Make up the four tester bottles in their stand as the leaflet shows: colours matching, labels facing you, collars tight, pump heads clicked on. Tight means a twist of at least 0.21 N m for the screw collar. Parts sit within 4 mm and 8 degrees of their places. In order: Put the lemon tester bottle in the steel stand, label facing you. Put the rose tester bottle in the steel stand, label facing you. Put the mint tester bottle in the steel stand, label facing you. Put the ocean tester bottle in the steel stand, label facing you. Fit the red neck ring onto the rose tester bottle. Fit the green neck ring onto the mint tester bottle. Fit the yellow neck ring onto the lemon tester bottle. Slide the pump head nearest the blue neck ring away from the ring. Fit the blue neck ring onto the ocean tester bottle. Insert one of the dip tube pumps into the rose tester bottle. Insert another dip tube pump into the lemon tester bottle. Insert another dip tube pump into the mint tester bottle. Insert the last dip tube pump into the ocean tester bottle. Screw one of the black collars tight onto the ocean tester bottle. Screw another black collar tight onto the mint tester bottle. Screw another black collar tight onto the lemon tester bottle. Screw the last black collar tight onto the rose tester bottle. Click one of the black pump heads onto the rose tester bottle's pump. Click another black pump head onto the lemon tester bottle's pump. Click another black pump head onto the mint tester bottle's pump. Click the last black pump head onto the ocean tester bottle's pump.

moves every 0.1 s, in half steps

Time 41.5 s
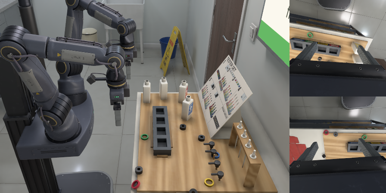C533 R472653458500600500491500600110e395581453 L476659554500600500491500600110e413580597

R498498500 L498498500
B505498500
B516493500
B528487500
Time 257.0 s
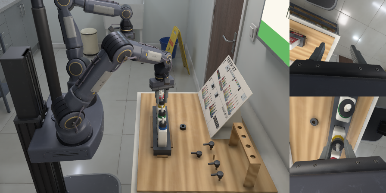C533 R517688533501600494402500481032e472595481 L471657612500600500468500595067e395583604

R498500498500618500500
R496500499502618500500
R496500499502620500500
R498500500500620500500
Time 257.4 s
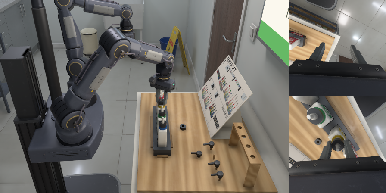C533 R517689533496600496422500563032e469594486 L471657612500600500468500595067e395583604

R498500500500620500500
R498500500500620500500
R498500500502618500500
R498500500502618500500
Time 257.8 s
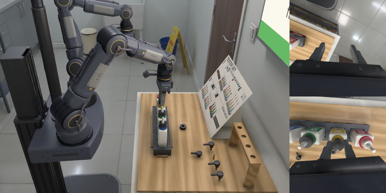C533 R517689533494600500498500600032e466593491 L471657612500600500468500595067e395583604

R498500500500620500500
R498500500500618500500
R500500500500620500500
R500500500502618500500
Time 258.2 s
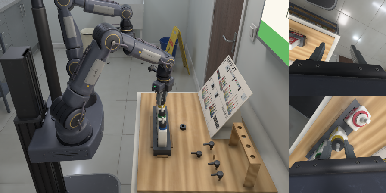C533 R517689533496600504575500566032e461591496 L471657612500600500468500595067e395583604

R500500498502620500500
R500500498500620500500
R500500498500618500500
R500500498500594498500
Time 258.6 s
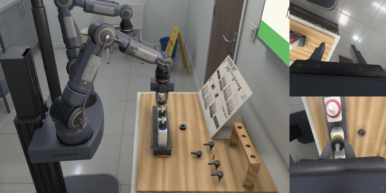C533 R517689533500600506599500488032e456590502 L471657612500600500468500595067e395583604

R500500498500568498500
R500500498500538500500
R500500498500512500500
hold
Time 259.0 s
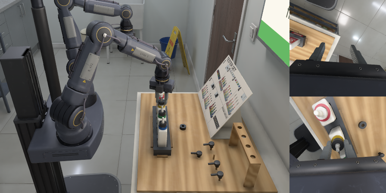C533 R517689533502600506594500465032e453590505 L471657612500600500468500595067e395583604

R498500498
R498500498500500498510
hold
hold
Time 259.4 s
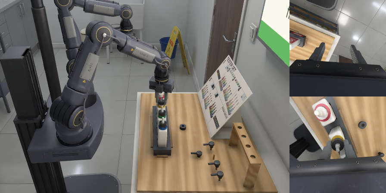C533 R517689533502600506594500465032e453590506 L471657612500600500468500595067e395583604

hold
hold
hold
R498498498500496500500
R497498497494474501500
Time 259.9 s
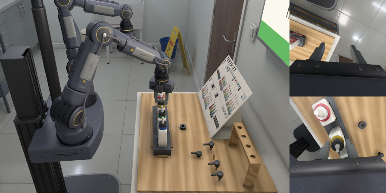C533 R517689533502600505594500466042e453590506 L471657612500600500468500595067e395583604

R497498497488448503500
R497500497490420502500
R497500497496400501500
R499498496500390500500
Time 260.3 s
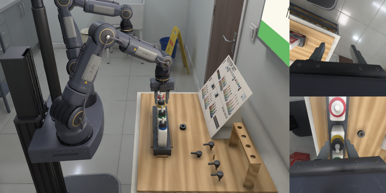C533 R517689533500600500598500518042e456591503 L471657612500600500468500595067e395583604

R500498498500386500500
R500498498500388500500
R498498498500388500500
R498498498500386500500
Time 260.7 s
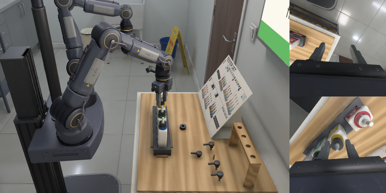C533 R517689533500600500553500585042e461590495 L471657612500600500468500595067e395583604

R498498498500386500500
R498500498500388500500
R498500498500388500500
R498498498500388500500e517506476
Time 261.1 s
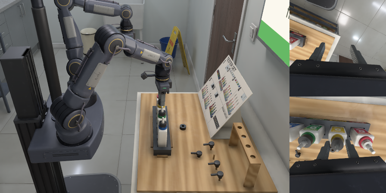C533 R517689533500600500474500597042e465591489 L471657612500600500468500595067e395583604

R500498498500386500500
R498498498500388500500
R497498497500390500500
R497500497500390500500
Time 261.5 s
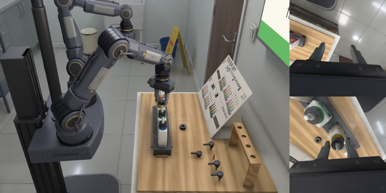C533 R517689533500600500412500547042e469593483 L471657612500600500468500595067e395583604

R500500498500386500500
R500500498500388500500
R498498498500386500500
R498498498500388500500
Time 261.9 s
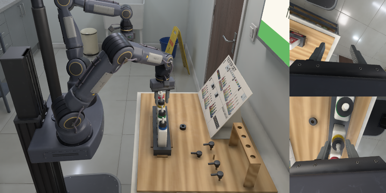C533 R517689533500600500406500467042e473596478 L471657612500600500468500595067e395583604

R498498498500386500500
R498500498500388500500
R498500498500388500500
R500500498500388500500
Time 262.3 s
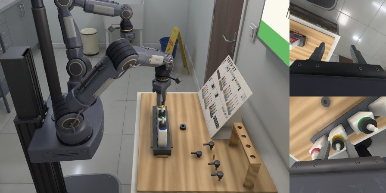C533 R517689533500600500461500408042e477599473 L471657612500600500468500595067e395583604

R500498498500394500500
R498498498500410500500
R498498498502432500500
R498500498502464500500
